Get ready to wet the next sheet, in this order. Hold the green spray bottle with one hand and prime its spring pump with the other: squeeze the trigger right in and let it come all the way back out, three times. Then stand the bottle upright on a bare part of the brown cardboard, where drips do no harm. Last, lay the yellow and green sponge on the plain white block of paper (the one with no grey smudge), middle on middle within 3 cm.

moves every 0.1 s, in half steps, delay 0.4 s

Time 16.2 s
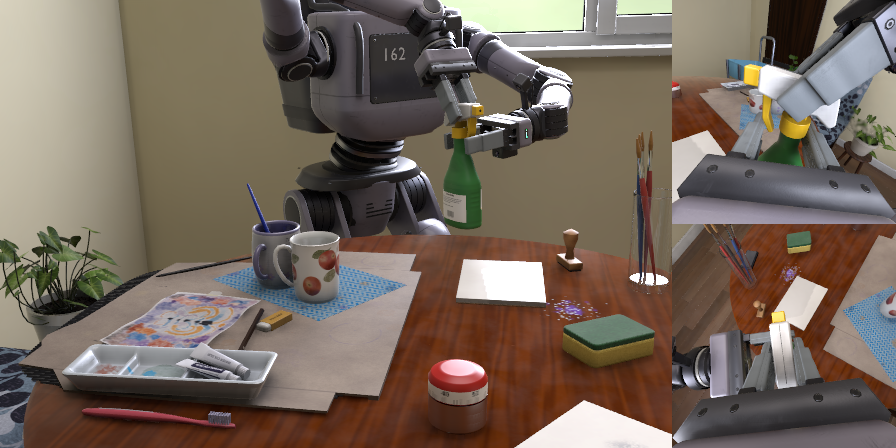C517 R556553575527580447411500455028e473484602 L551563574411510455455500589051e618551668

L502498499498500499540
L502498499498500501540
L500498500498500501538
L498500501
hold
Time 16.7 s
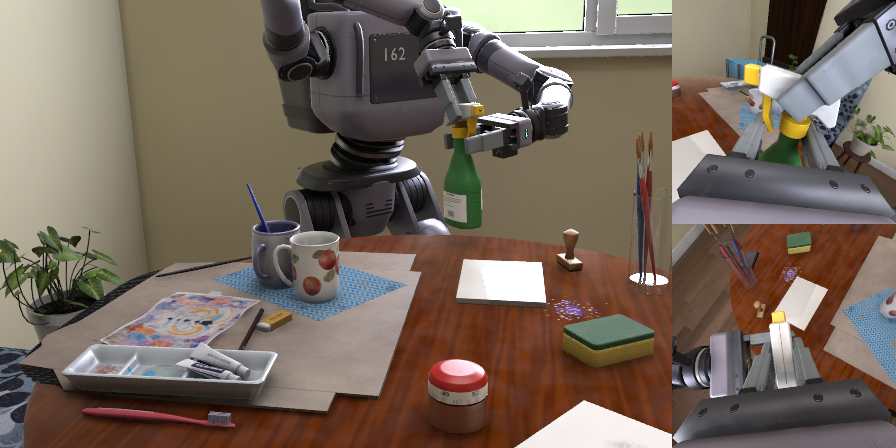C517 R556553575528580446411501455028e473484602 L551563574411510455455499589051e618551668

hold
hold
hold
hold
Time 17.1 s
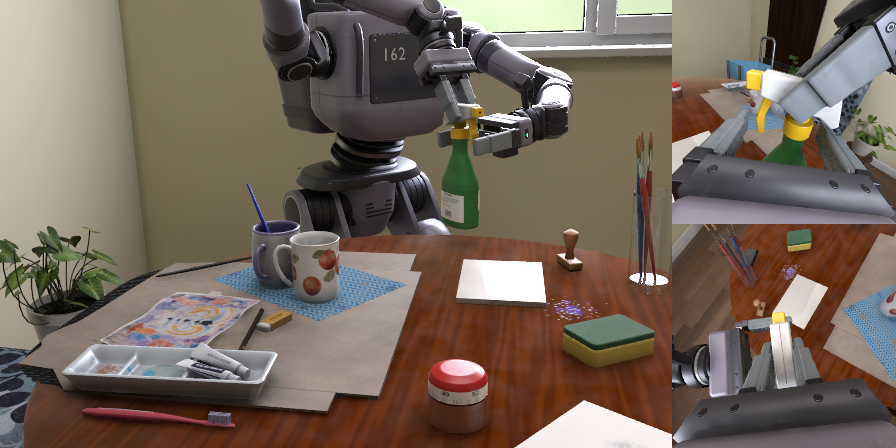C517 R556553575527581448411501455028e473485602 L551563574411510455454500589094e618551668

L510498506
L524494512
L548490524
R498496499 L566484536e557488536
R493496489500502500500 L584482544
R485496475500504500500 L594480549
R472498449500508500500e474522486 L601478554
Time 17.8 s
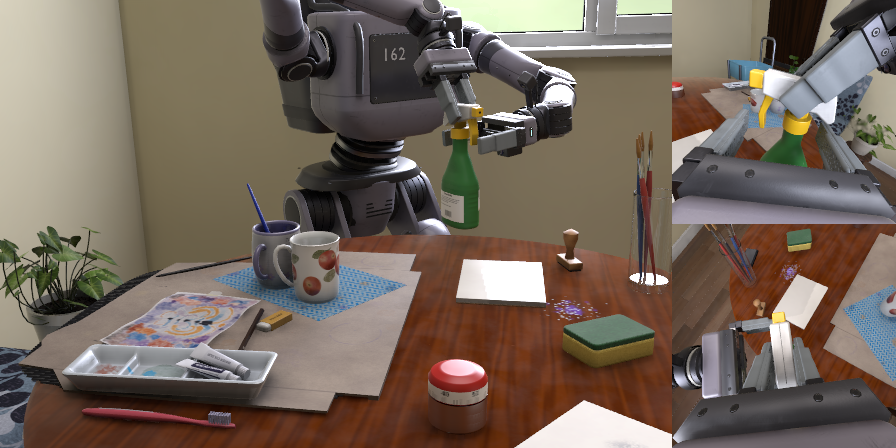C517 R556553575527581447411500455028e473485602 L554562575412510455454500589094e620551670

R460500426500510500500e462536481 L606476557
R452500411500512500500 L603478553
R450498404500512500500e463540485 L599478552
R448496398499514498500e467542484 L589480547
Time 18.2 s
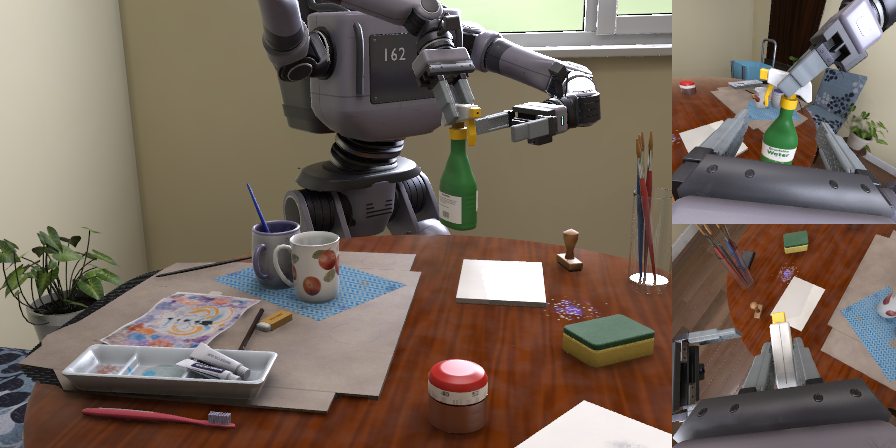C517 R555553573527581447410500456028e472485601 L569559583412510454454500589094e633549679

R443498393499516498500 L579482541
R444498397498514499500 L555488529
R447498402498514501500 L534492520
R449498402500514500500 L515496509
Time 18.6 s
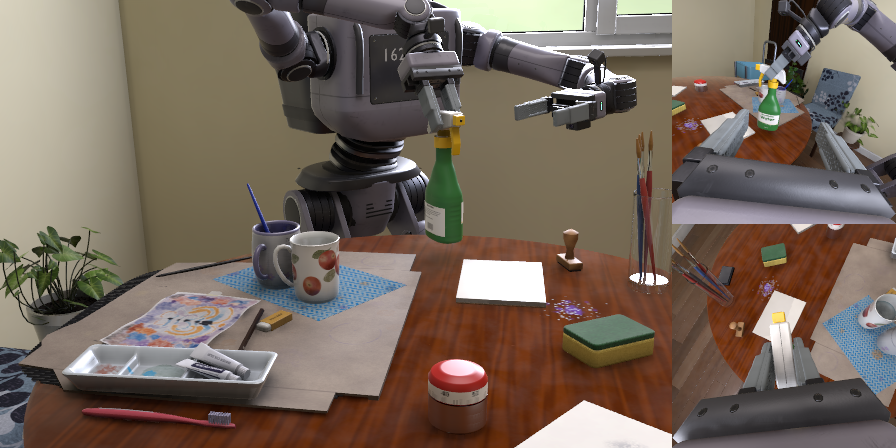C517 R544553553521581445407500464028e464493598 L593554596412510454454500589094e644546692

R449496402500514500500
R448496400498514499500
R447496396498514499500
R448498398499514498500
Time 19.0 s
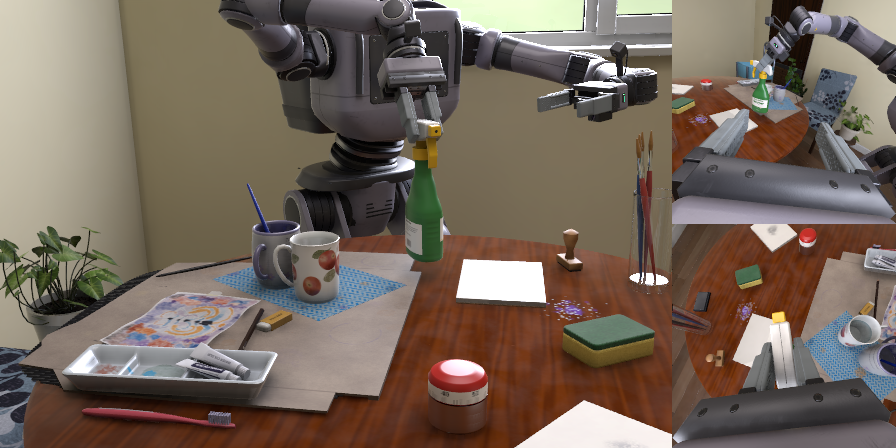C517 R532554531515580442403500474028e460499595 L604552601412510454454500589094e648545698

R451498403498512501500
R459504418498510501500
R467510430498510499500
R479518452
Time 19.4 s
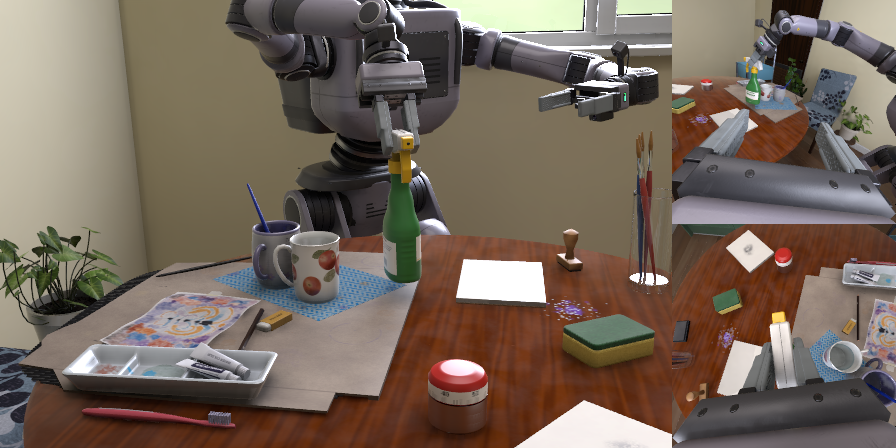C517 R521554509509580441401500485028e463504593 L604552601411510455454500589094e648545698

R491522475
R500520492
R504514499500502500500
R502508501
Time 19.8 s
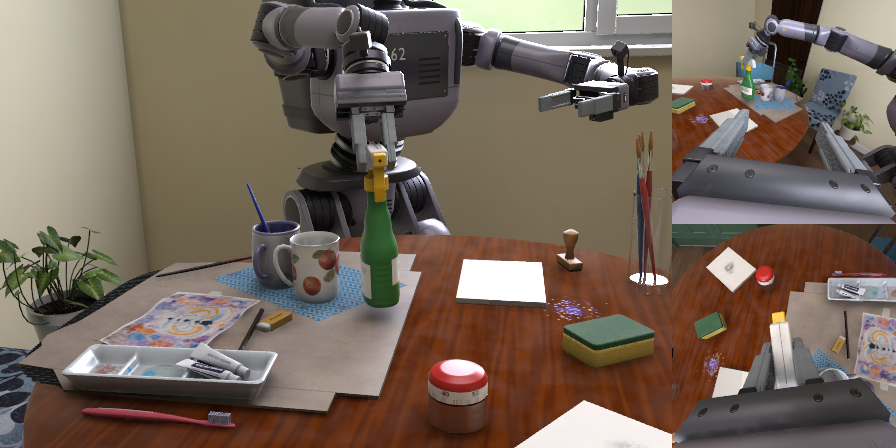C517 R511557492505580440400500493028e474512590 L604552601411510455454500589094e648545698

R502504501500500500500
R501504502
hold
hold
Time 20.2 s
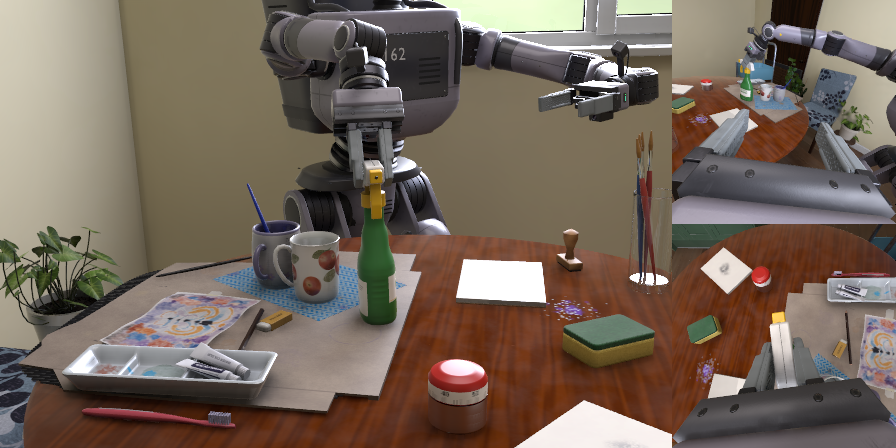C517 R511561490504580440400500494028e478516589 L604552601411510455454500589094e648545698

R500498500500500500500
hold
hold
hold
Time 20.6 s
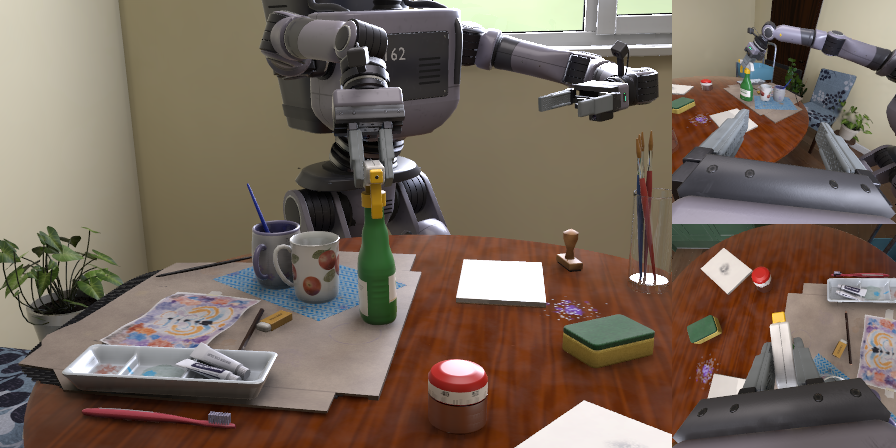C517 R511561490504579439400500493028e478516589 L604552601411510455454500589094e648545698

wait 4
R501496502500500500532
R500502500
R500504500
R500506500
hold
hold
hold
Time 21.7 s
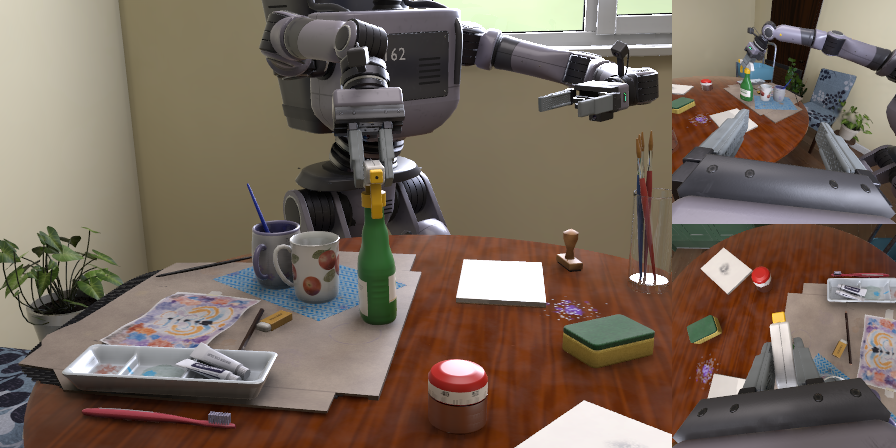C517 R511561490504579439400500493028e478516589 L604552601411510455454500589094e648545698

hold
hold
R501494504
R500484508
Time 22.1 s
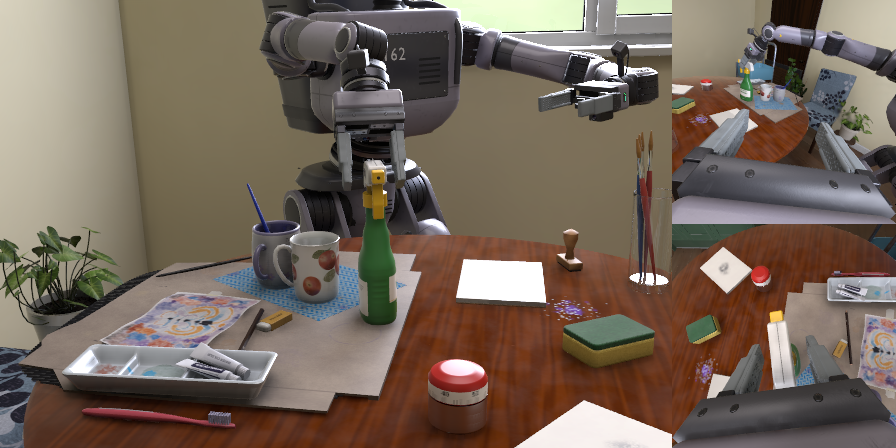C517 R511562490504579439400500493060e478516589 L604552601411510455454500589094e648545698

R497468519
R497452534500502500460
R491448552498506501500
R487454568496510501500
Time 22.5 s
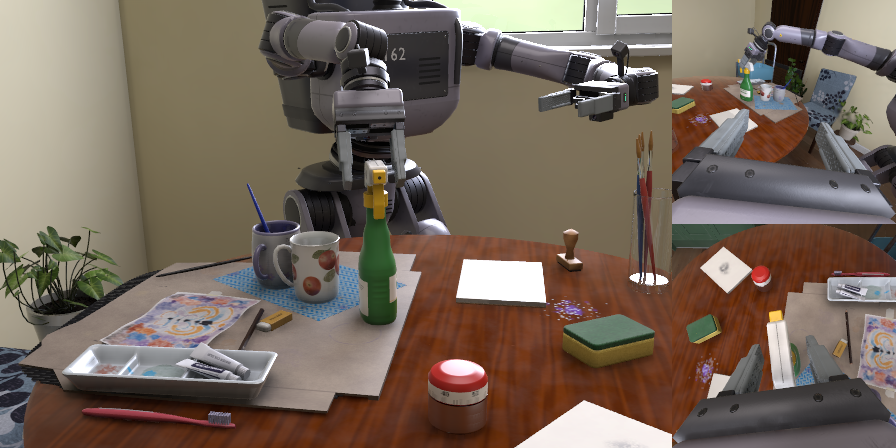C517 R511561491504580439400500493060e477516589 L604552601411510455454500589094e648545698

R479474584494516502500
R476496595492522502500e422480525
R471510607490528503500e430494523
R469516616488534503500e439502520
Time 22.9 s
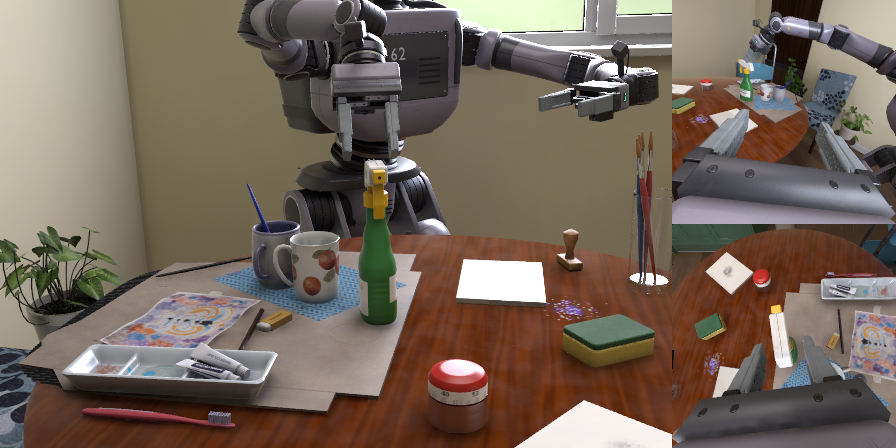C517 R510552499502579438400500496037e468508591 L604552601411510455454500589094e648545698

R465520619488534503500e450512515
R464522615488534503500e461518510
R457526604488536503500
R442534594487538506500
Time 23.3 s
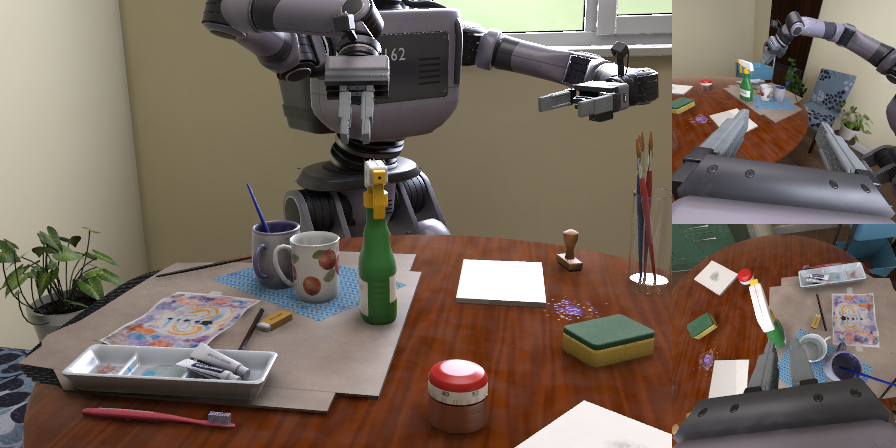C517 R505551520491575434401499512020e452503596 L604552601411510455455500589094e648545698

R422546581488542507500
R405556563488544509500
R391564550489548511500
R385568543489548511500e475534509
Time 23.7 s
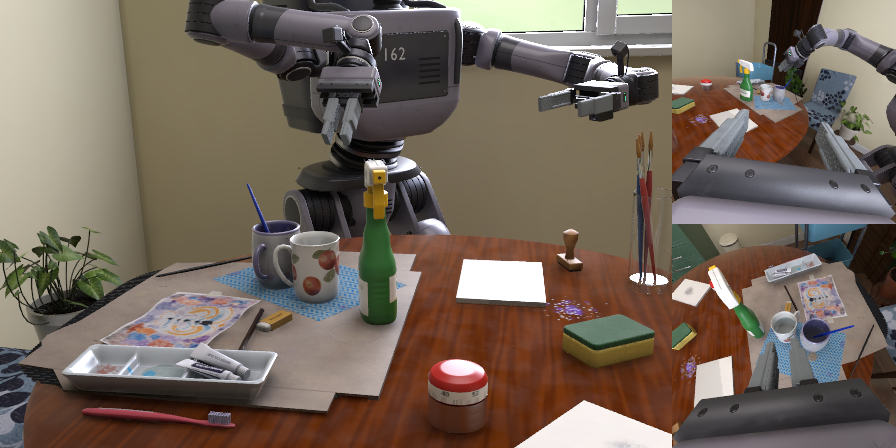C517 R497555543474568432407500536020e443506599 L604552601411510455455500589094e648544698

R390570540489546511500e479532508
R405572533489542511500e490532501
R428578523490534511500
R452582513494526510500e517542485
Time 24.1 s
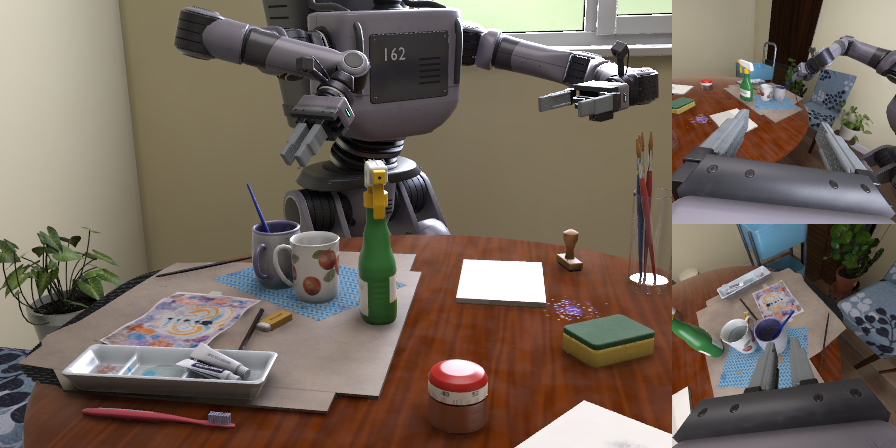C517 R477567556449560438422499563020e437513601 L604552601411510455454500589094e648544698

R472584505496518507500
R485578500496514507500
R491564498497508505500
R496546499499506502500
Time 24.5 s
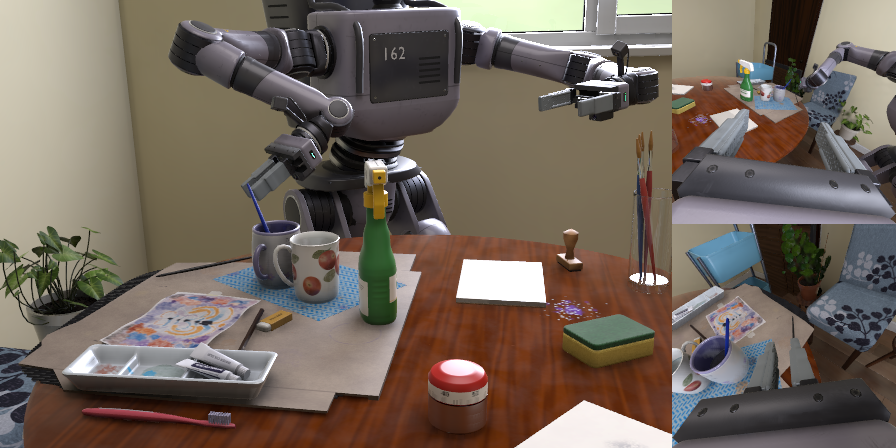C517 R460581562431552449441500580020e435519601 L604551601411510455454501589094e648544698

R498526501
R500510500
R500502500500500500500
hold
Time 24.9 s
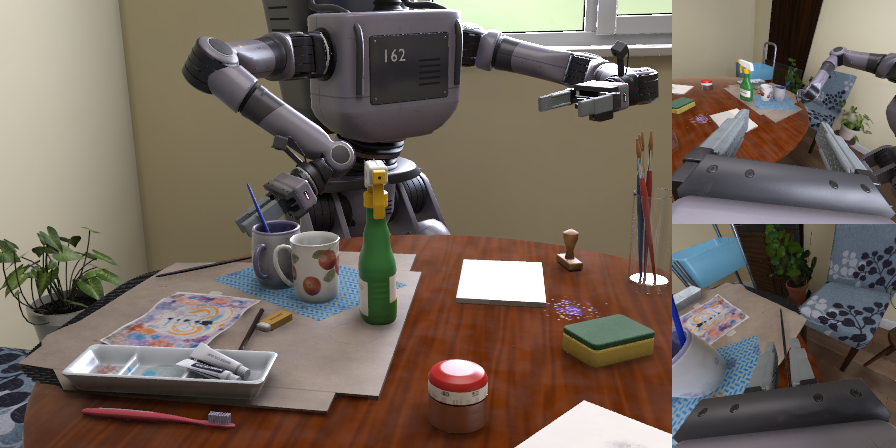C517 R455598562423546456450499587020e441527597 L604552601411510455454500589094e648545698

R500500500
R502504501500500500494
R505514505500498500500
R510522506
R510524506498498501500e510524497
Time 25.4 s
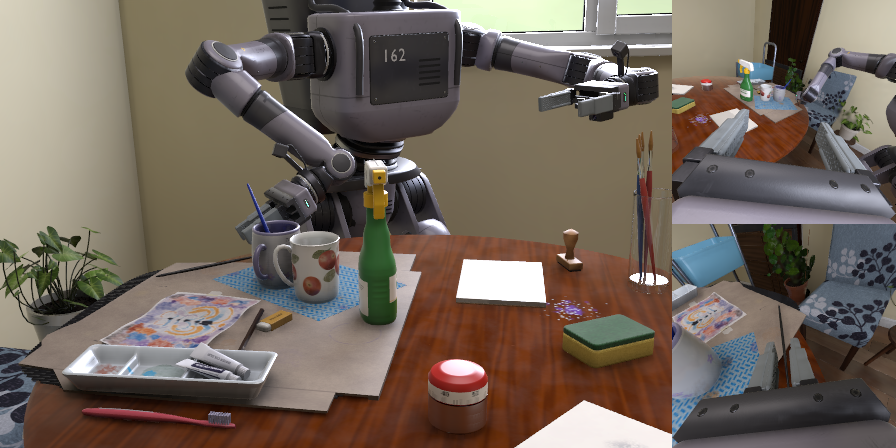C517 R455600562422546457451500587020e443529596 L604552601411510455454500589094e648545698

R509520504498498501500
R503510503
hold
hold
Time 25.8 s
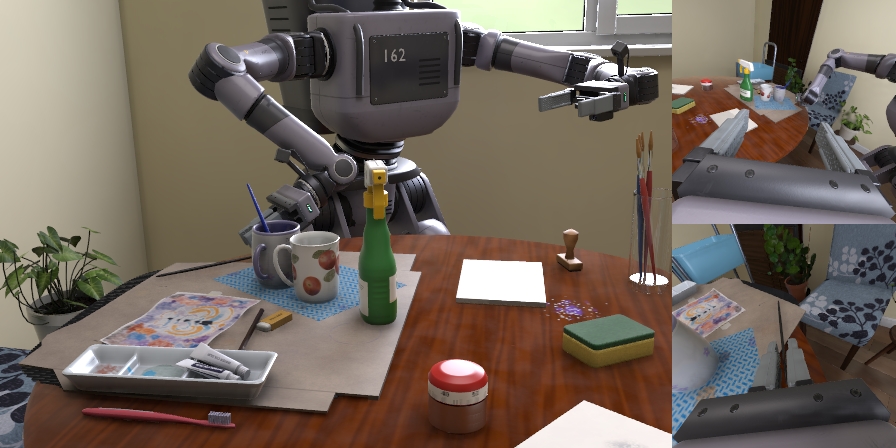C517 R457603563423546456450500587014e445530595 L604552601411510455454500589094e648545698

R500500500
R500502500
R500506500
R500510500502500499500
R500512500
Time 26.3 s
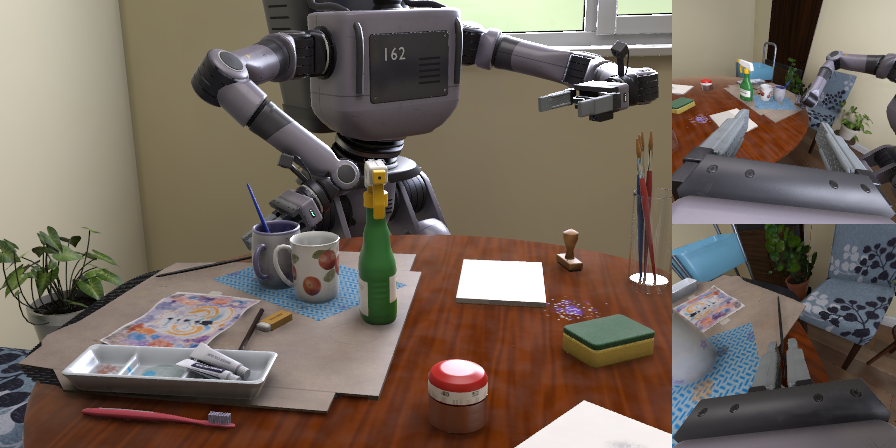C517 R458605564423545455450500586014e446533595 L604552601411510455454500589094e648544698

R502512499
R502512499
R500512500
R500512500
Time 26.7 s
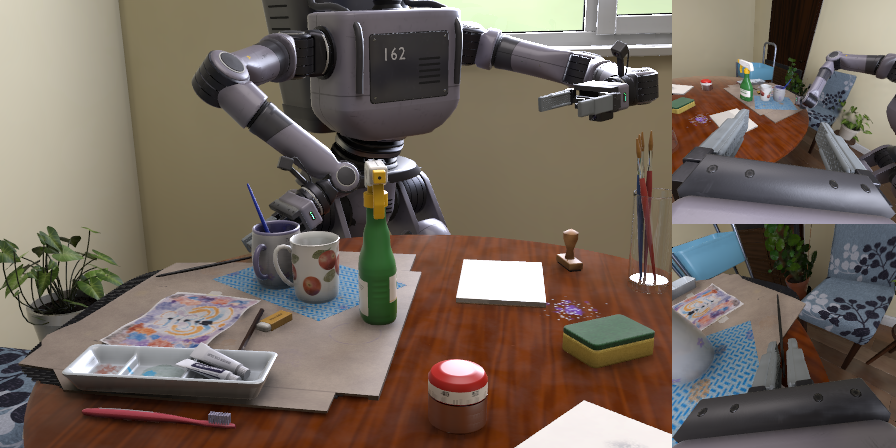C517 R457607564423546455450500586014e446533595 L604552601411510455454500589094e648544698

R500512500
R500512500
R500500500
hold
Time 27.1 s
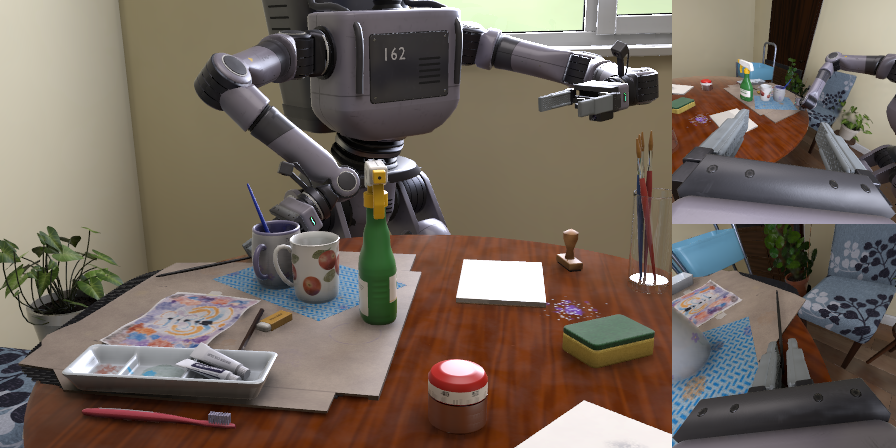C517 R458609564423546455450500586014e447534594 L604552601411510455454500589094e648544698

hold
hold
hold
hold
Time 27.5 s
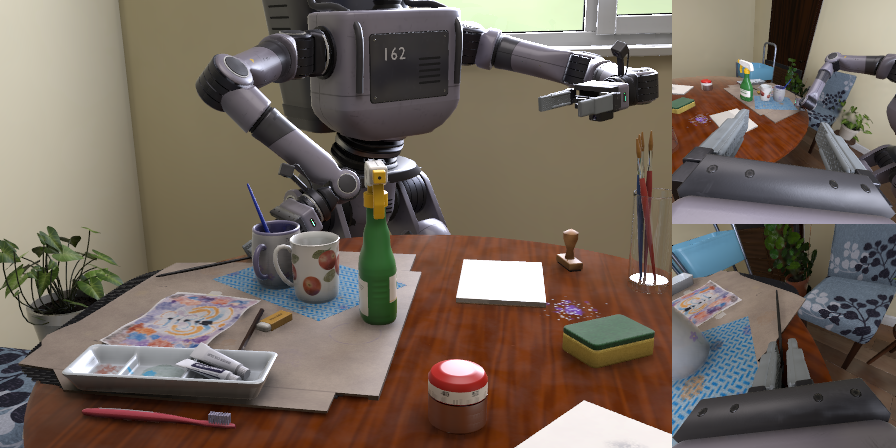C517 R458609564423545455449500586014e448535594 L604552601411510455454500589094e648544698

hold
R499500498500500500486
hold
hold
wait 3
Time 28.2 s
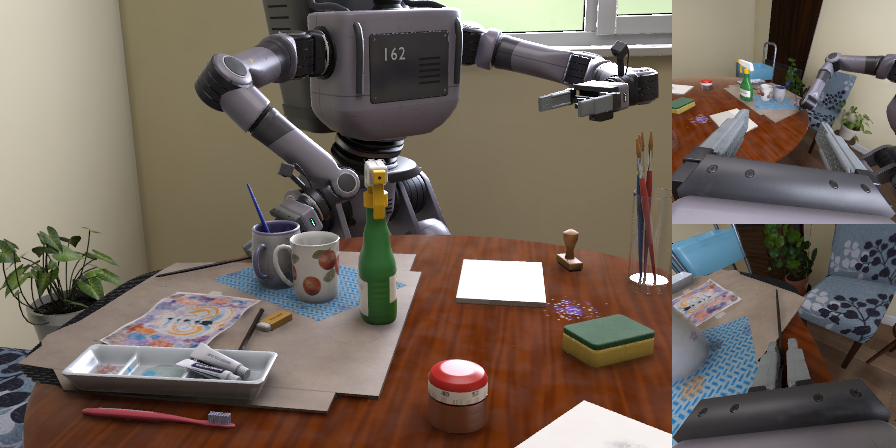C517 R458609564423546455450500586014e447535594 L604552601411510455454500589094e648544698

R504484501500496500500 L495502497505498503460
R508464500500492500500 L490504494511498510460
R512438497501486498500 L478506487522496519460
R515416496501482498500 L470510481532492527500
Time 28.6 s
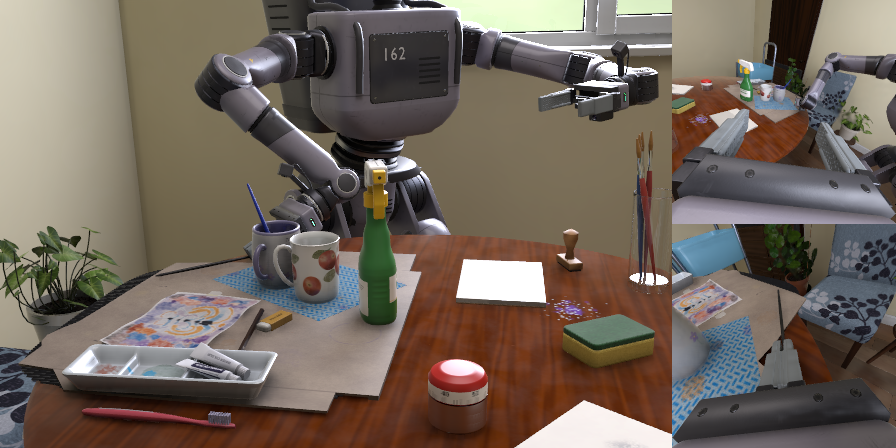C517 R458609563423546455450500586003e447535594 L604552601411510455454500589094e648544698

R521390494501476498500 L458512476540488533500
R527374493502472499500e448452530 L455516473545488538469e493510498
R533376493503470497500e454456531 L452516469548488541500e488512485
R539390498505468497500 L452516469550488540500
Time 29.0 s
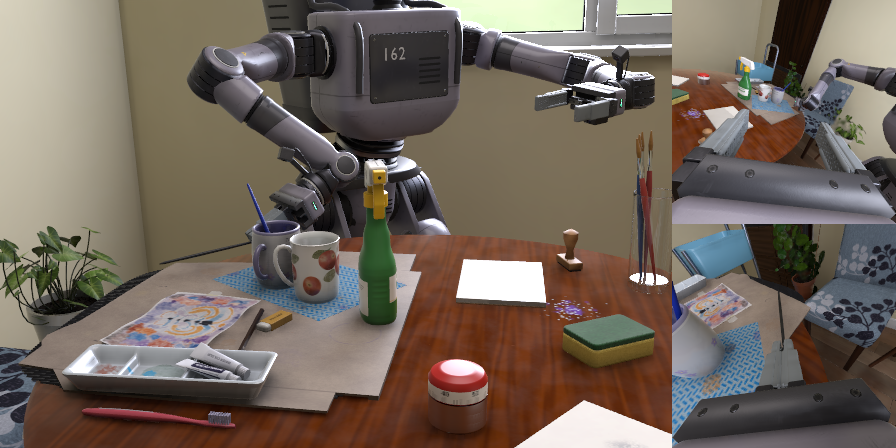C517 R460600563427547450443500582004e443531596 L601553599412507454453486587086e647545697

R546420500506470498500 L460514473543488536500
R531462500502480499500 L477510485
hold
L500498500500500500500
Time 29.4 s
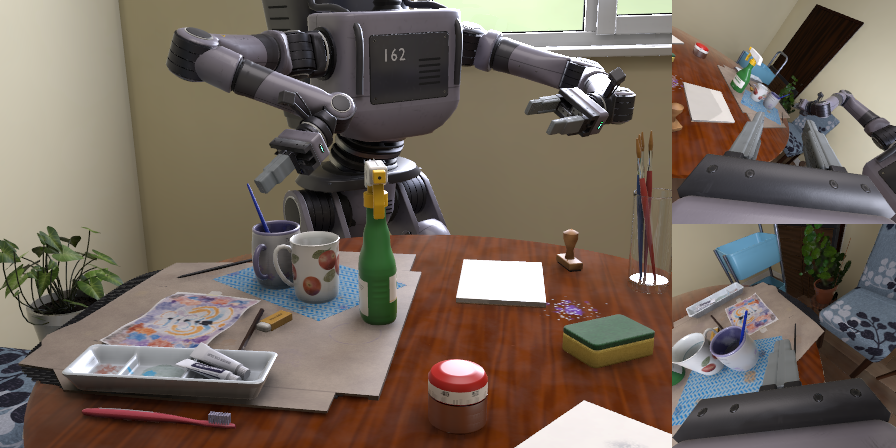C517 R466575562440550437428500569000e433522602 L592555593415500447456447572054e645548694

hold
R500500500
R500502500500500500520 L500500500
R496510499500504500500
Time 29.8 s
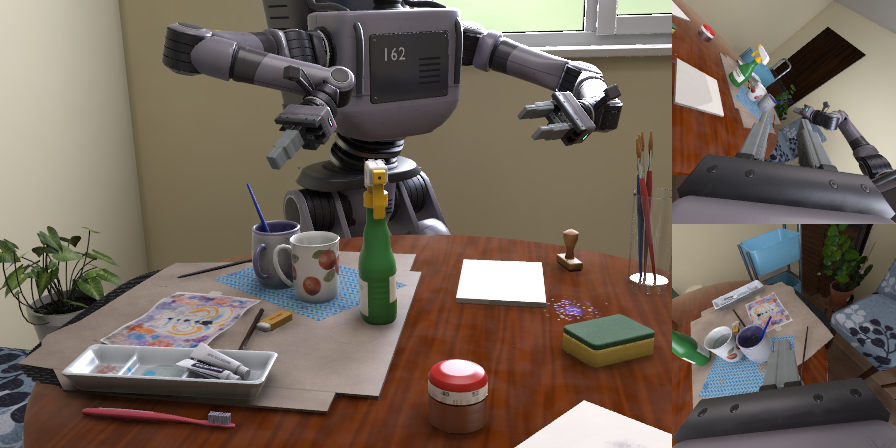C517 R471568562448551431420500560000e430520604 L587557591417497444461431561040e643550693

R490522501500508500500
R484538500500516500500
R477556500498522501500
R468576498498530501500
R467586499498530501500
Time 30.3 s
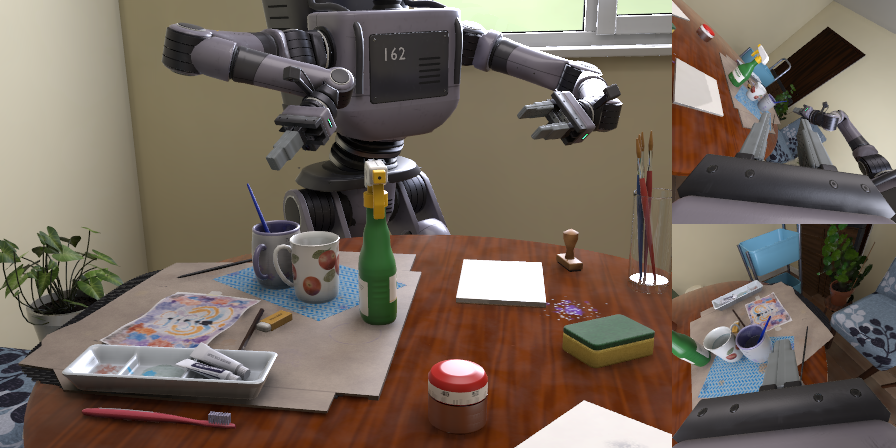C517 R471568562448551432421500561000e430520604 L587557591417497444461431561040e643550693

R471586499500526500500
R478580502500518500500e530522482
R486566502500510500500
R492552500500504500500
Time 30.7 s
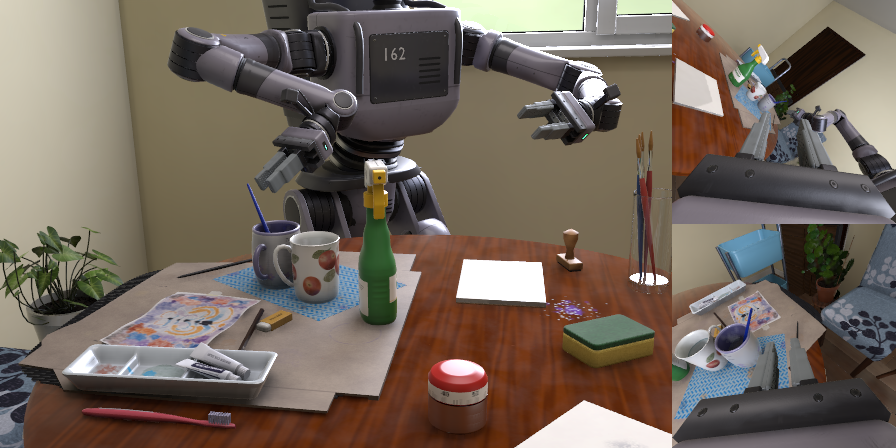C517 R467577562440550438428500570020e434523601 L587557591417497444461431561040e643550693

R496536501
R498522501
hold
hold
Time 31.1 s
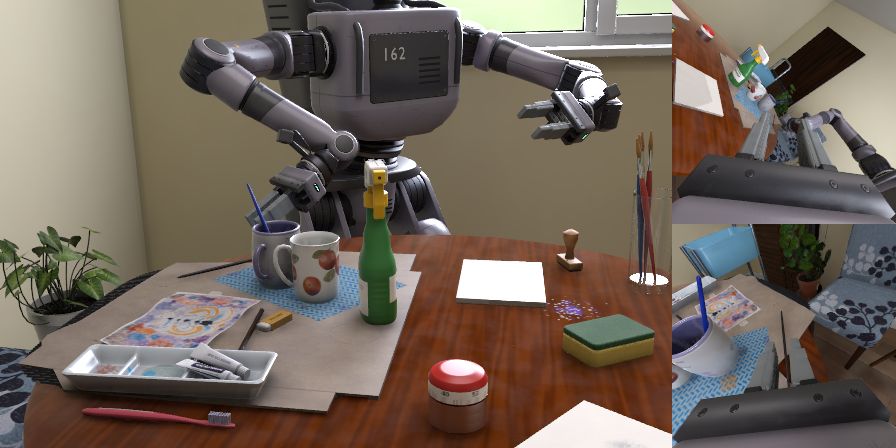C517 R461596562429550450442500581020e440528597 L587557591417497444461431561040e643550693

R500500500
hold
R500502500500500500494
R499510498
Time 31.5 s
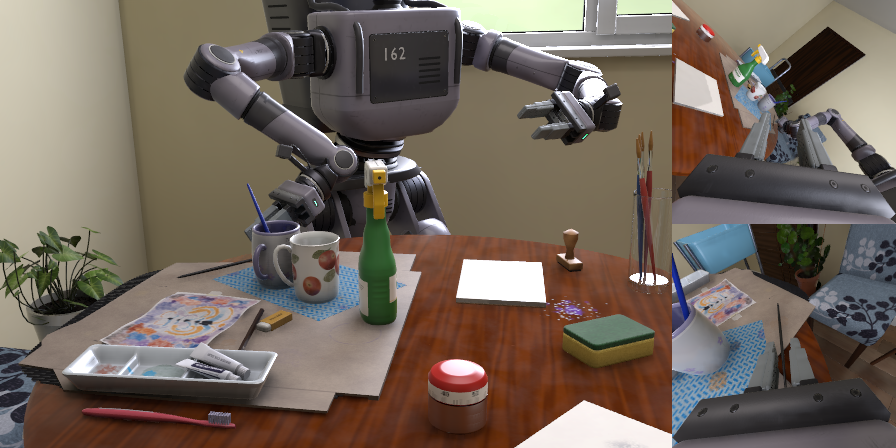C517 R460602562429550450442500582020e442530596 L587557591417497444461431561040e643550693

R501518496
R500522494
R500520494
hold
hold
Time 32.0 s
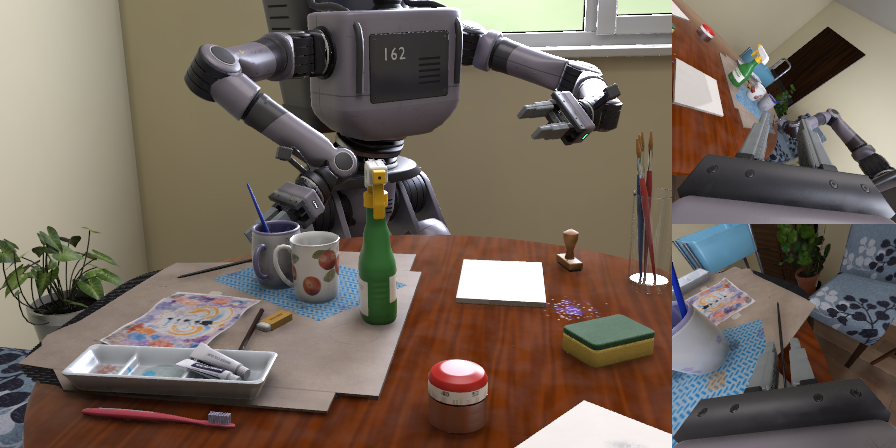C517 R460603562429550450442500582018e442530596 L587557591417497444461431561040e643550693

R500500500
hold
R500502500
R500506500500498500500
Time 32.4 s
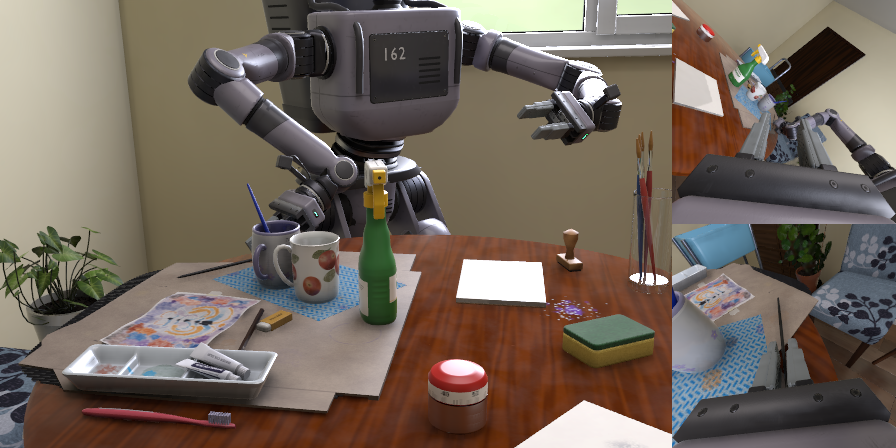C517 R460606561429550450442500582014e444532595 L587557591417497444461431561040e643550693

R500510500
R500512500
R500510500
R500508500
R500508500
R500510500
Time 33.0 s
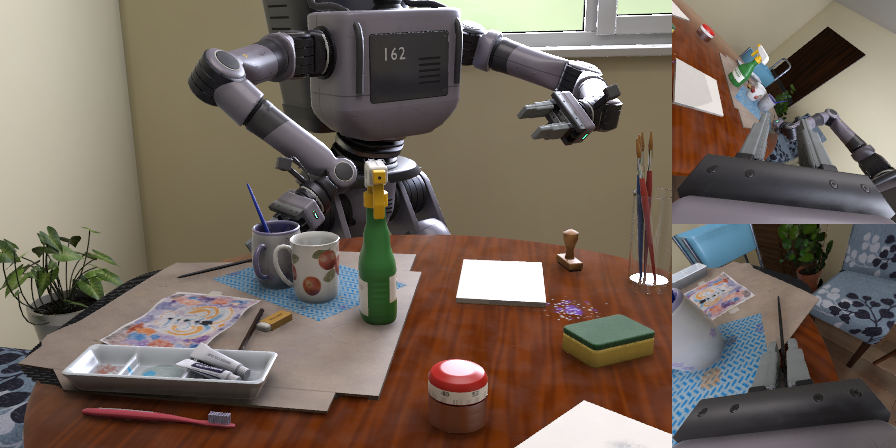C517 R460607561430550449442500581014e444533595 L587557591417497444461431561040e643550693

R500500500
hold
hold
hold
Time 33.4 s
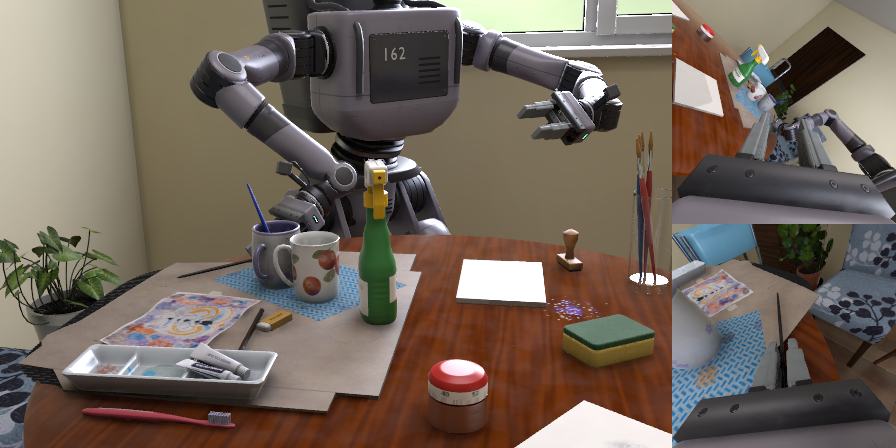C517 R460609561430550449441500581014e445533595 L587557591417497444461431561040e643550693

hold
hold
hold
R500500500499500498486
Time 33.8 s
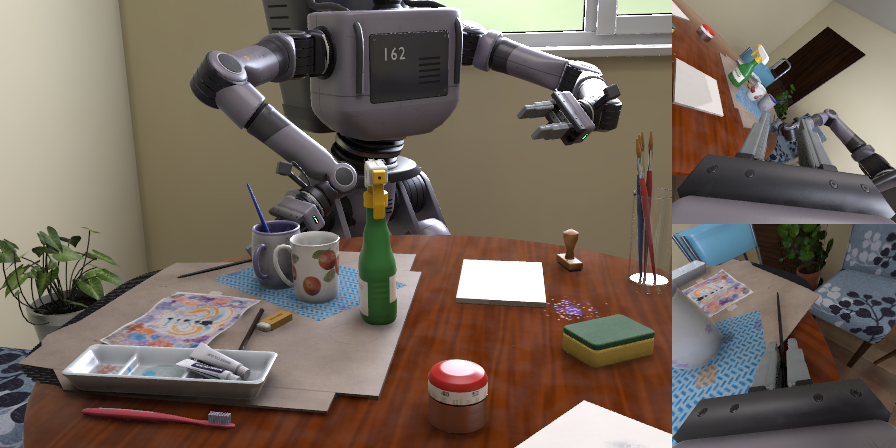C517 R460609561430550449441500581014e445534595 L587557591417497444461431561040e643550693

hold
hold
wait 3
R500492500
R500482500
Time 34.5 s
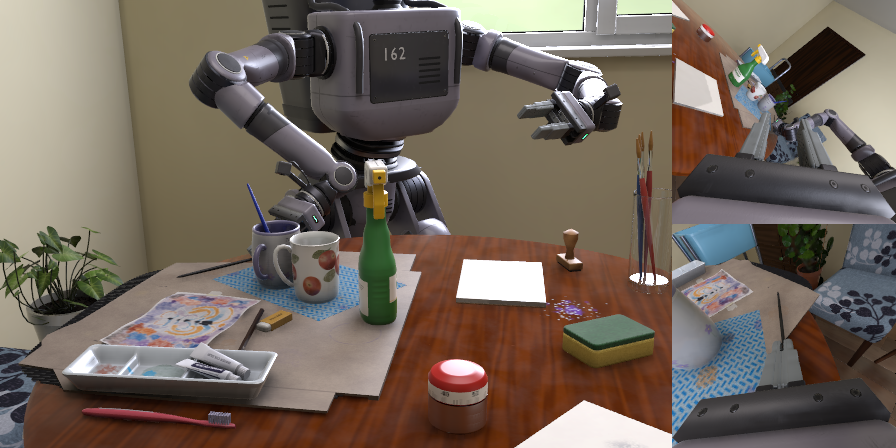C517 R460609561430550449442501581003e444533595 L587557591417497444461431561040e643550693

R502462499500498500500
R504444501502496499500
R509418504502494499500
R514400507502492499500
R519390507502492499500e466462521 Le499500498
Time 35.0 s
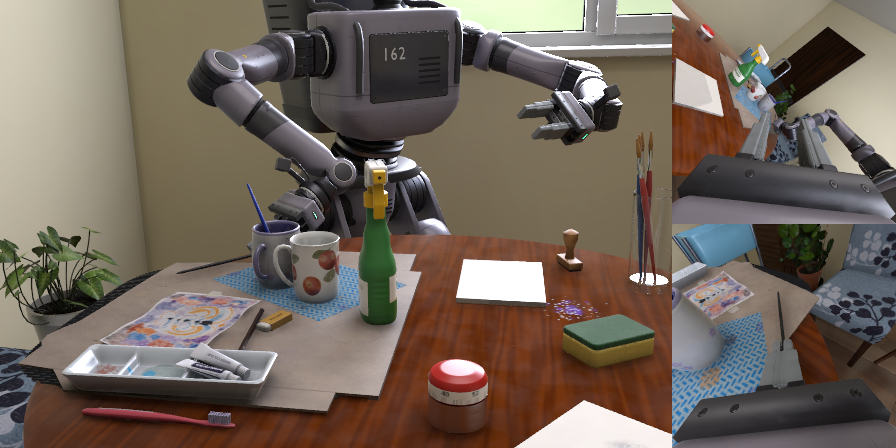C517 R460607561430550449441500581003e444533596 L587557591417497444461431561040e643550693

R522390506503490497500e470464520
R531392506503484497500e476468519 L495502497505498505500
R539402506506476498500e487472514 L488504493513496511500
R557424505508466498500e495474505 L477508485524494520500
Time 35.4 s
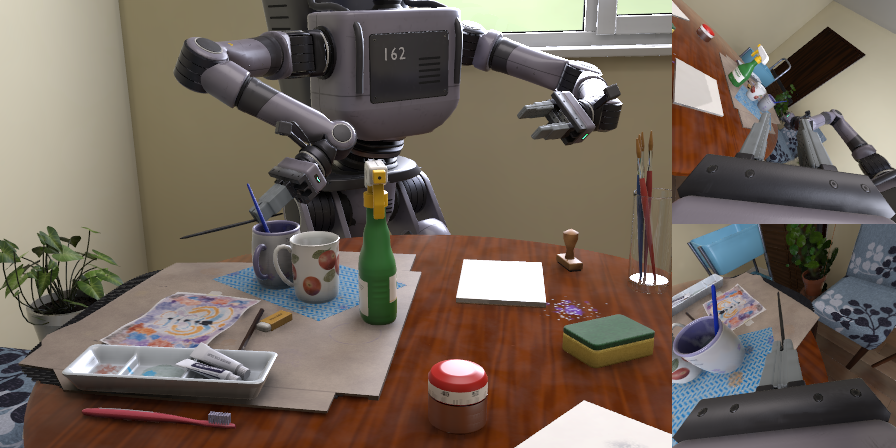C517 R462589561434552446437500578003e437527599 L587557591417497444461431561040e643550693

R575450503509456495500e504478499 L467512478534492528500
R594472502509446495500e509482494 L457520472542490534500
R602486502509440495500e515482494 L457520470546488540500
R609492504511438495500e511486493 L455520473548488539500
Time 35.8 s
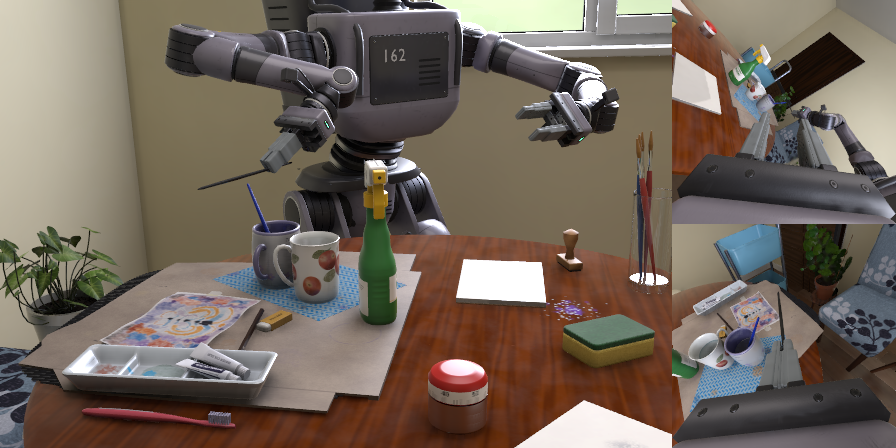C517 R470567563443555439427499568003e432520603 L586557590418496442464426556040e643551692

R610496508513438494500e515486494 L457518472547488537500
R612500509516436498500 L455518471548488539500
R612504509516436500500 L455522471548486539500
R611506512517438502500 L455522471546488540500
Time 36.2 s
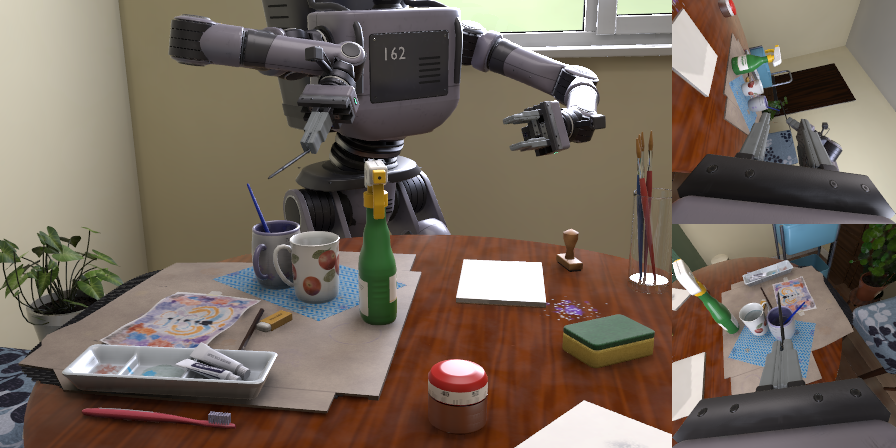C517 R487562563467560427408498540003e434516602 L578560585423495436479408532040e639552689

R607510513518442504500 L457518472542488534500
R609512514518442506500 L456516466537490530500
R609514514518440506500e545486482 L454512460527492524500
R603512514518442504500e543486484 L452510453516496514500
